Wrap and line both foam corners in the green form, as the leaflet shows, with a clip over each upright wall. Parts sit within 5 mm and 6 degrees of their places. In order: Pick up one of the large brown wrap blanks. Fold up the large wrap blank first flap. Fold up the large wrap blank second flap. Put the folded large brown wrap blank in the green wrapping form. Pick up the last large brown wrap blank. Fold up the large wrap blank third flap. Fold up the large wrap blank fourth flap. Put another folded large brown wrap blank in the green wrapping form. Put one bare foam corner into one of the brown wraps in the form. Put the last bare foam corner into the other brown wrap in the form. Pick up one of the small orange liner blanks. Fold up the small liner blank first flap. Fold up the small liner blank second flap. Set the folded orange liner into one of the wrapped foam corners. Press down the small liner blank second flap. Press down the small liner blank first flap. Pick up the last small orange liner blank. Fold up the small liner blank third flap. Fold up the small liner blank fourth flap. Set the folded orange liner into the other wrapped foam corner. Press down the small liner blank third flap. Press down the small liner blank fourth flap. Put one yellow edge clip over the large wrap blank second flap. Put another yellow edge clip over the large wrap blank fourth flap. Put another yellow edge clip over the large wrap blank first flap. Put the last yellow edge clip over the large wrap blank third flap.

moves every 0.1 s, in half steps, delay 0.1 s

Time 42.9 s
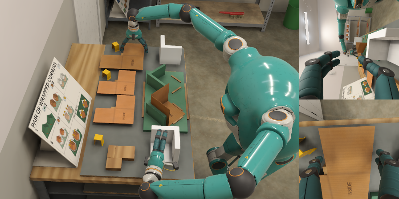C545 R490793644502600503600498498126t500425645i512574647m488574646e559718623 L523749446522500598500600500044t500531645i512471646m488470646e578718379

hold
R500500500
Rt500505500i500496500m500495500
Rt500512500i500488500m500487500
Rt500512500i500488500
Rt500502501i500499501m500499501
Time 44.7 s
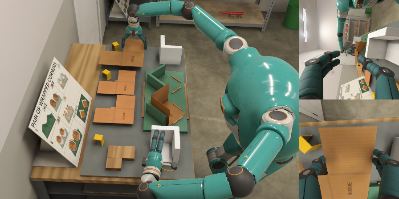C545 R491784641502600504600498496115t500434646i512566648m488565648e562714624 L520748444521502598505600496044t500531645i512471646m488470646e577717380

R521414415500518500500 L466486470488498479500
R523414414497518499500 L460484468487496477500
R523412414497518499500 L462482471487496477500
R522414412499520498500 L468484475489498481500
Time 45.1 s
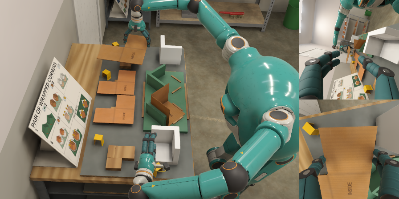C545 R495765624502600503599499483115t500434646i512566648m488565648e568706627 L513745438520508598520597488044t500531645i512471646m488470646e572716384

R525422404499520498500e500474491 L474486479490498485500
R526432397497520499500e497474488 L479490483494498487500
R530448391497520499500 L486494489497498493500
R531468383499518498500 L493498494497498495500
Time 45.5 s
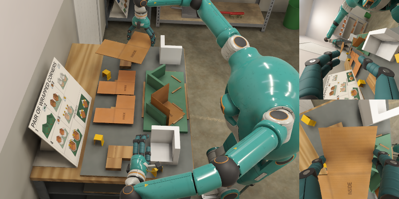C545 R501748603502600503595499469115t500434646i512566648m488565648e569701625 L507742433520513597532593481044t500531645i512471646m488470646e567717389

R531484379499518498500 L496498497
R531494379497520499500 L499500498500500500500
R533500378497520499500e468486469
R533500378499518498500e464480462 L500500500
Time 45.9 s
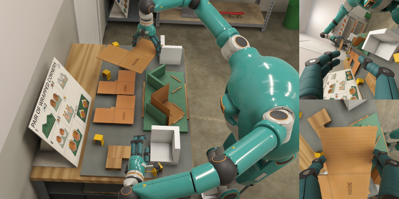C545 R508743577503600502590499455115t500434646i512566648m488565648e564698621 L506742432520514597534592480044t500531645i512471646m488470646e566718390

R533500378500518500500e458480454
R533500378498520501500e457480447
R533500378497520499500e456480439
R534500380497518499500e453482429
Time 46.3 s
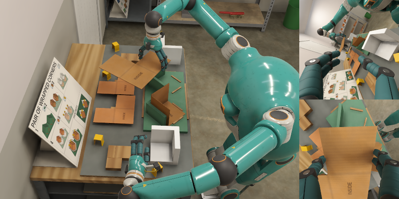C545 R515743551503600502582499443115t500434646i512566648m488565648e555694610 L506742432520514597534592480044t500531645i512471646m488470646e566718390

R533498378498518501500e456478421
R533500378500518500500e459478413
R534500380499518498500e462482405
R533502378497520499500e470482404
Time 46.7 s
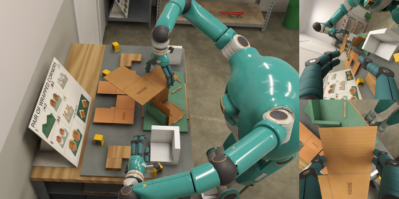C545 R522743524503600502574499432115t500434646i512566648m488565648e545689593 L506742432520514597534592480044t500531645i512471646m488470646e566718390

R533500378498520501500
R532500381498518501500
R532500385498516501500
R530500395497516499500
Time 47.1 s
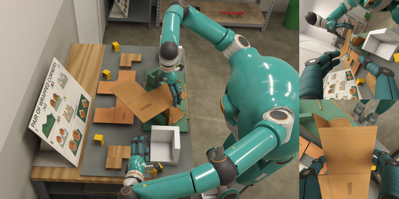C545 R529743497504600501563499422115t500434646i512566648m488565648e540685570 L506742432520514597534592480044t500531645i512471646m488470646e566718390

R522500421499512498500
R513500452500508500500
R506500480
R502500495498500501500
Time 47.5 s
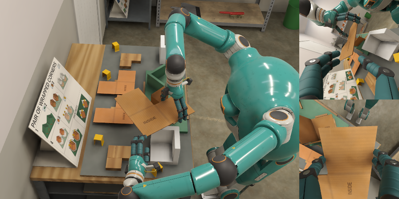C545 R535743479504600501555499417115t500434646i512566648m488565648e540684552 L506742432520514597534592480044t500531645i512471646m488470646e566718390

hold
hold
L500504504504502509500t500496500i500504500m500504500
L502510508511502519500
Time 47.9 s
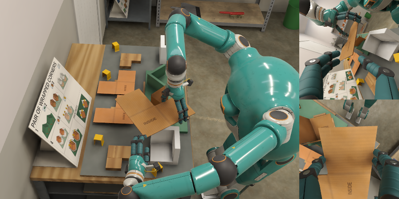C545 R535743479504600500555498417115t500434646i512566648m488565648e540684553 L506742432520514597534592480044t500531645i512471646m488470646e566718390

L502520513520504533500t500496500i500504500m500505500
L502526519527506543500t500496500i500504500m500504500
L505524529522506538500t500496500i500504500m500504500
L506516537514504524500t500496500i500504500m500504500
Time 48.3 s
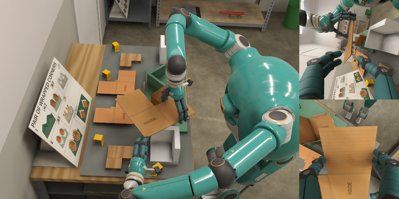C545 R535743479504600500555498417115t500434646i512566648m488565648e540685553 L506746436521503598508600495034t500526645i512475646m488475646e565725390

L510506544508502512500t500496500i500504500m500504500e503492496
L510502549t500496500i500504500m500504500
L508500540t500496500i500504500m500504500
L506500526t500496500i500504500m500504500
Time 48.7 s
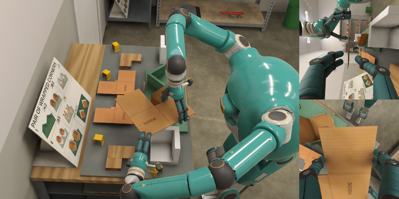C545 R535743479504600500555498417115t500434646i512566648m488565648e540685553 L508747444522500597500600500026t500522645i512479646m488479646e566723390

L503500512t500496500i500504500m500504500
Lt500496500i500504500m500504500
Lt500496500i500504500m500504500
Lt500496500i500504500m500504500
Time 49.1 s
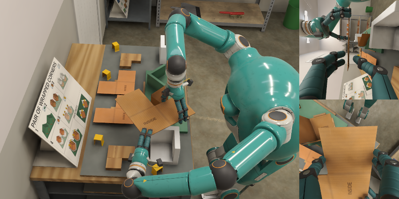C545 R535743479504600500555498417115t500434646i512566648m488565648e540685553 L509748448522500598500600500017t500517645i512484646m488483646e567722389

Lt500496500i500504500m500504500
Lt500496500i500504500m500504500
Lt500496500i500504500m500504500
Lt500496500i500504500m500504500
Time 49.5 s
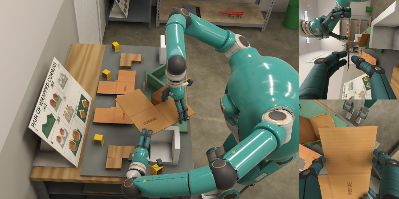C545 R535743479504600500555498417115t500434646i512566648m488565648e540685553 L509747448522500598500600500007t500512645i512489646m488488646e567722389

Lt500496500i500504500m500504500
Lt500496500i500505500m500504500
Lt500501500i500499500m500504500
Lt500499500i500501500m500501500
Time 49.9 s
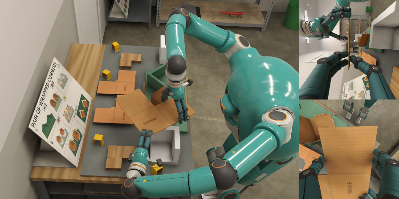C545 R535743479504600500555498417115t500433646i512566648m488565648e540685553 L509747448522500598500600500001t500509646i512491647m488492647e567722389

Lt500487493i500510495m500509495
Lt500474485i500520490m500517490
Lt500468478i500526485m500524486
Lt500470480i500525486
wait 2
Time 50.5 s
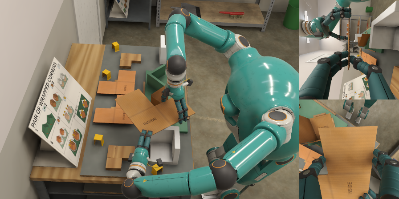C545 R535743479504600500555498417115t500434646i512566648m488565648e540685553 L509747448522500597500600500000t500507644i512493646m488493646e567722389

Rt500506501i500495501m500495501
R500496500t500501500i500500501m500500501
R500492500t500498500i500502500m500502500
R500486500t500497500i500503500m500503500
R500468500t500496500i500503500m500503500
R500452500t500495500i500503500m500504500
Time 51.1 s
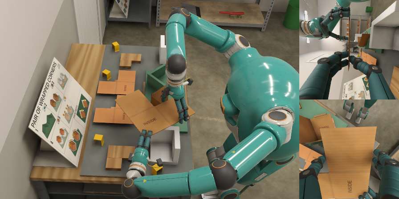C545 R535742479504600500555498417119t500431646i512568648m488567648e540684553 L509747448522500598500600500000t500507644i512493646m488493646e567722389

R500454500i500503500m500503500
R500468500m500502500
R500484500i500501499m500501499
Ri500501499m500501499
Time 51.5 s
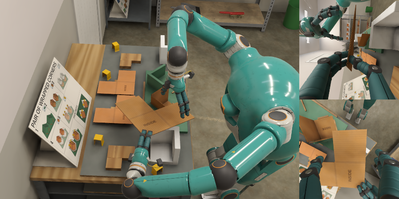C545 R535733479504600500555498417126t500426646i512572647m488572647e542681552 L509748448522500598500600500000t500506644i512493646m488493646e567722389

Rt500500499
R500500500
Rt500503499i500496500m500496500
R503500501500490504500t500511500i500488500m500488500
R507500501501476511500t500512500i500488500m500488500
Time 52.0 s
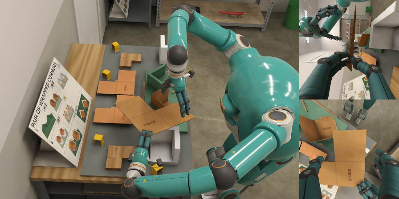C545 R535732479504600500556498417125t500428645i512571647m488570647e542680552 L509748448522500598500600500000t500506644i512493646m488493646e567722389

R514500502502456519500t500511500i500489500m500489500
R520500504506440526500t500507500i500489500m500489500e512482506
R522500505506432531500t500505500i500490500m500495500e514478511
R523500507504428531500t500505500i500496500m500495500
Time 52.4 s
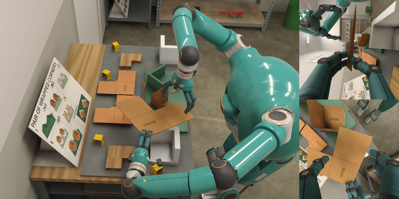C545 R538732480487599501581511443098t500441646i512556647m488556647e543678553 L509747448522500598500600500000t500506644i512493646m488493646e567722389

R524500509506426531500t500506500i500497500m500496500
R523500507506428531500t500498500i500498500m500497500
R523502507504428531500t500502501i500493500m500493500
R521502508504428531500t500503500i500499500m500499500
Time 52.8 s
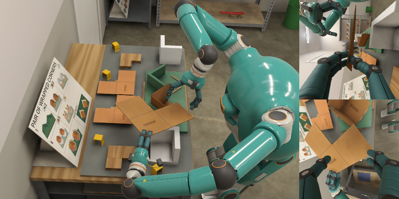C545 R542732481465593491594535494090t500444646i512551647m488552647e545675557 L509748448522500598500600500000t500506644i512493646m488493646e567722389

R521508508504430531500t500505500i500497500m500497500 Lt500472482m500524486
R521518508504434531500t500502499i500502500m500502500
R517546503500456524500t500501500m500501500e492514515
R510572498497478517500
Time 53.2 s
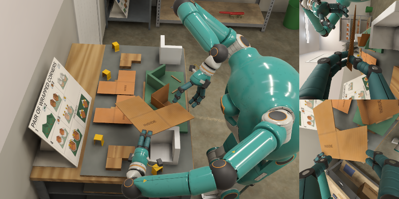C545 R546735482452584472574555539084t500448646i512549647m488550647e544677565 L509747448522500598500600500000t500506644i512493646m488493646e567722389

R503570492496490511500
R495552489496498506500
R483528488
R475506485
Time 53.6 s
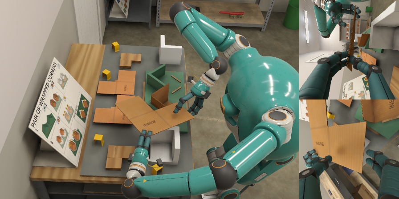C545 R546749480448579467567561542085t500448646i512550647m488550647e541682562 L509748448522500598500600500000t500506644i512493646m488493646e567722389

R481486489501500497500
R489470496503500496500
R491446500506500493500e518472518
R487430500509500487500
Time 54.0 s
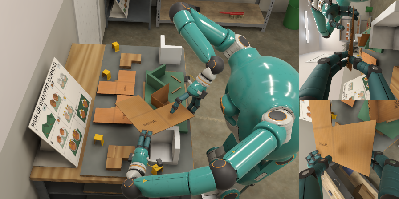C545 R542744478450581469568559543085t500449646i512551647m488550647e540683562 L509747448522500598500600500000t500506644i512493646m488493646e567722389

R480424492510500484500
R473428484510500484500
R464432475510500484500
R455438470511502481500
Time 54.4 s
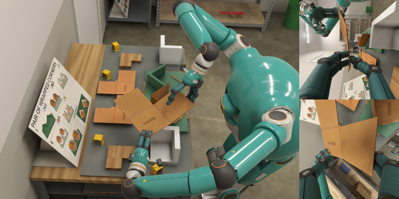C545 R538728476460588475574547547086t500449646i512551647m488551647e544678564 L509747448522500598501600500000t500507644i512493646m488495645e567722389

R446452466511502481500 Lt500471481i500526485m500522488
R439464460513500481500
R433478457513500481500
R430490456512500483500m500498500
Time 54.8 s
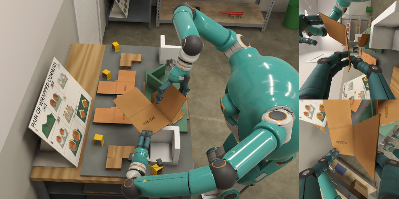C545 R526718469475595484581530551086t500449646i512551647m488552647e544678553 L509747448522500598501600500000t500507645i512493646m488495645e567722389

R431502457508502489500
R432512459504502494500
R434522463m500498500
R438532463
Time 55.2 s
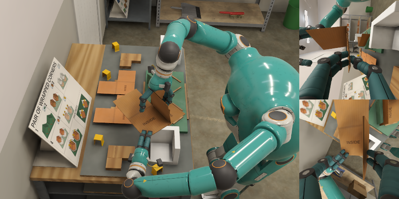C545 R512720460484598489583519552086t500448646i512551647m488551646e544683535 L509748448522500598501600500000t500507644i512493646m488495645e567722389

R446544466m500497500
R453552471
R466544481
R479530488
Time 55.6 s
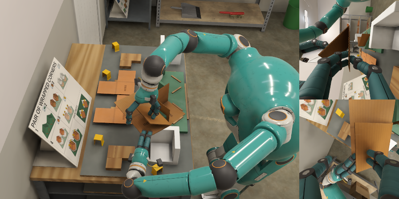C545 R501729453484598489583520552085t500448646i512551647m488551646e545691523 L509748448522500598501600500000t500507644i512493646m488494645e567722389

R490516494
R499504498
R506488504
R515474508
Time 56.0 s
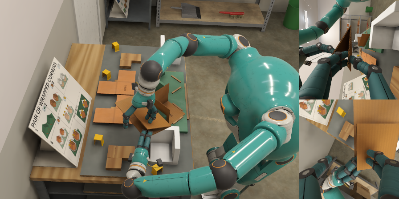C545 R499732452483598489583520552085t500448646i512551647m488550646e545694520 L509748448522500598500600500000t500507644i512493646m488494646e567722389

R528458518m500499501
R541448527
R554450534m500500501
R557460537m500501500
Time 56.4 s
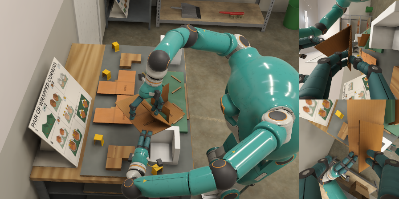C545 R506723456482598489583521552085t500448646i512551647m488549647e545688527 L509747448522500597500600500000t500507644i512493646m488494646e567722389

R541476540
R521486545
R489494561
R462498573
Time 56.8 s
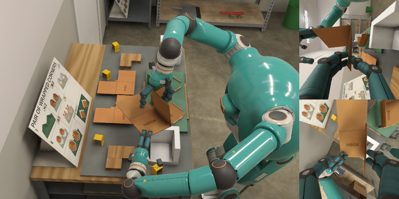C545 R514718466482598489583521552085t500448646i512551647m488550647e543682540 L509747448522500598500600500000t500507644i512493646m488494646e567722389

R448500582
R449500579e492502562
R462500560
R478500537
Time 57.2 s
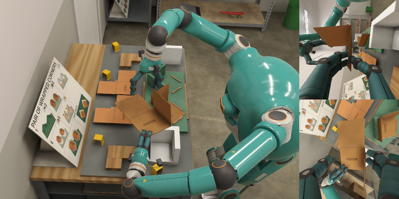C545 R503718483483598489583521552085t500448646i512551647m488550647e540683554 L509748448522500598500600500000t500507644i512493646m488494646e567722389

R490500516
L500500500
hold
hold
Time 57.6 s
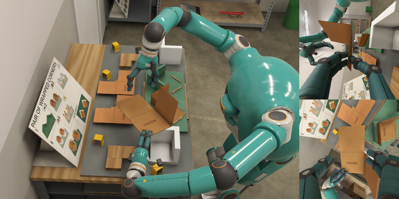C545 R501718486483598489583521552085t500448646i512551647m488550647e540683558 L509747448522500598500600500000t500507644i512493646m488494646e567722389

hold
hold
R500500500500502500500
R499504507497510495500t500509500i500491500m500492500 L504500503
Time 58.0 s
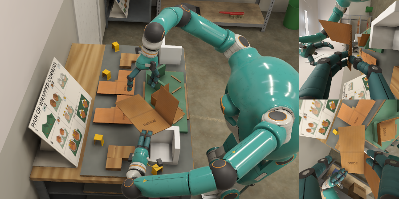C545 R501718486483598489583521552085t500448646i512551647m488550647e540683558 L509747448522500598500600500000t500507644i512493646m488494646e567722389

R498510514495520489500t500512500i500488500m500489500 L508500507
R498518528490538478500i500489500m500489500 L514502515
R498526538485556469500t500507500i500488500m500489500 L519502522
R502530550484564466500i500495500m500495500 L526502527
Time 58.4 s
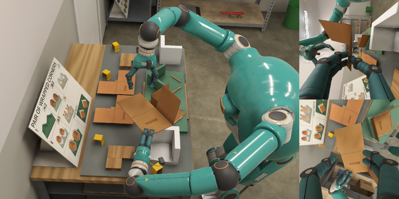C545 R501721490492599486594512531064t500459646i512540647m488540647e539685560 L511748450522500597501600500000t500507644i512493646m488494646e568721388

R506532555483566464500t500503500i500495500m500495500 L533504533
R510532559483568464500t500505500i500496500m500495500 L537504536
R510534559483568464500t500505500 L537504536
R510534559482568462500t500502499i500498499m500498499 L536504534
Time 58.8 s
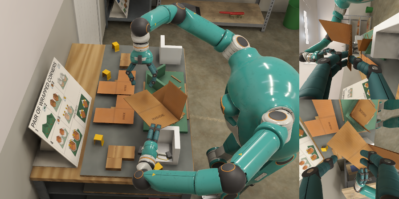C545 R503728502508596473597487481054t500463646i512534647m488534647e538691575 L519748458522500598500600500000t500507644i512493646m488494646e572719384

R508534558482568462500t500507498i500494499m500494499 L533504533e514486491
R504536556482568462500t500502500i500499500m500500499 L530504530
R501544548483562464500t500501500 L525502524
R498566532481542469500m500502500e521536559 L516504515
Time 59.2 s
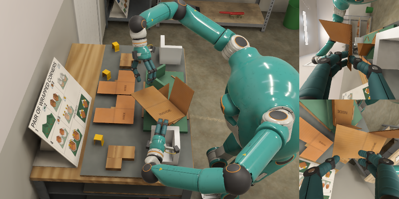C545 R505735514515587454568457441045t500468645i512530646m488530646e542698595 L526749465522500598500600500000t500507644i512493646m488494646e575717382

R499580516481522478500 L509500509
R501572502487508486500i500501500 L504500505
R505550491490500494500
R513528481
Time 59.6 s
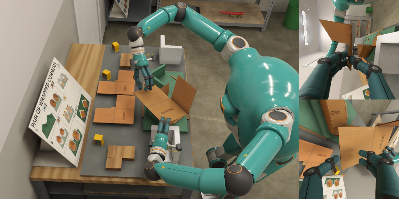C545 R505750516520579442551441437048t500467645i512531647m488532646e545706604 L528749466522500598500600500000t500507644i512493646m488494646e576717381

R516506477
R509484482504500503500
R506470490509502505500
R506448493515502508500
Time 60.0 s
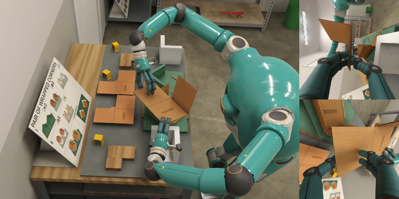C545 R507750513520579442551441437048t500467645i512532647m488532646e544707603 L528749466522500598500600500000t500507644i512493646m488494646e576717381

R509430491519504511500 Lt500472482m500524486
R515424480522504514500
R519428469523504516500
R522434458525506515500t500502500 Li500523486
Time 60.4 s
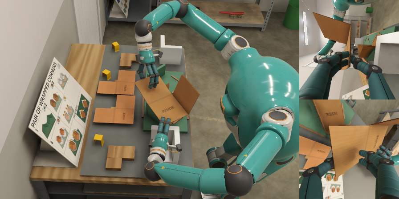C545 R510734509509589456554459427049t500466645i512532647m488532646e544695596 L528749466522500598500600500000t500508645i512495645m488493646e576717381

R528440451526506517500
R533450444528506518500t500502500 Lt500470480i500521487
R537464438531506519500t500502500
R541478432531506519500e510438404 Li500520489
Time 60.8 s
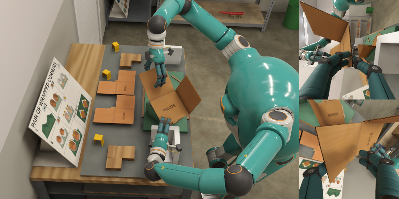C545 R516724498495597476554482418049t500466645i512532647m488532646e544682580 L528749466522499597500600501000t500508645i512496645m488493646e576717381

R542490429528506518500t500502500
R542502429519504513500
R542514434
R539524437503500501500
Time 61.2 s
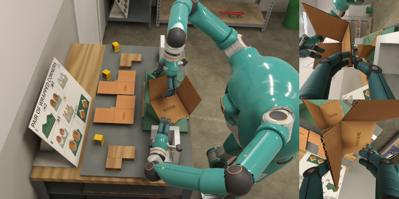C545 R524723485486599491553499415049t500466646i512532647m488532646e546674565 L528750466522499597500600501000t500508645i512496645m488493646e576717381

R537534443t500503500
R532546447
R528552456
R520544468t500503499
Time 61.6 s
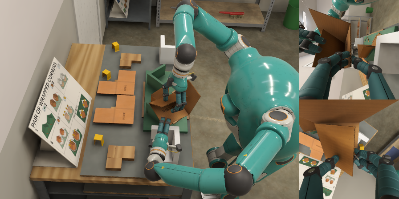C545 R532731473486599492553500415049t500466646i512532647m488532646e546675553 L528750466522500597500600500000t500508645i512495645m488493646e576716381

R511530481t500503499
R506516493498500501500
R502504499
R494488507t500501500
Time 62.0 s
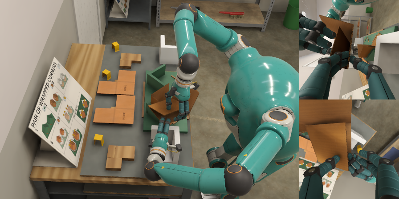C545 R534737469485598491553500415047t500468645i512532647m488532646e545676549 L528749466522500597500600500000t500507644i512494646m488493646e576716381

R488472517 L500500500
R480456532
R471446547t500499500 Lt500472481i500523487m500525485
R466452565503500496500
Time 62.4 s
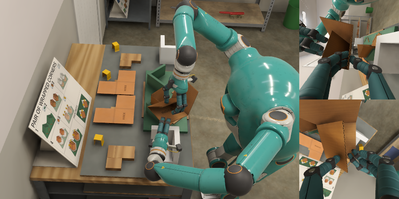C545 R531730474485598491553500415046t500469645i512532647m488532646e546675553 L528749466522500598500600500000t500507644i512494646m488493646e576716381

R464468579506500490500
R461482591510500484500t500499500
R464490592513500481500
R474496572510500484500
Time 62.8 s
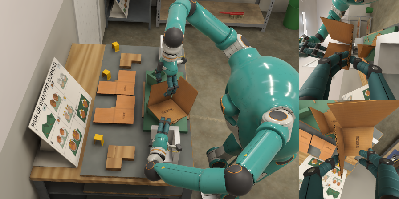C545 R523723492494600496553500415047t500468645i512532647m488532646e545676565 L528749466522500598500600500000t500507644i512494646m488493646e576716381

R484498545506500490500
R494500520
R498500505
hold
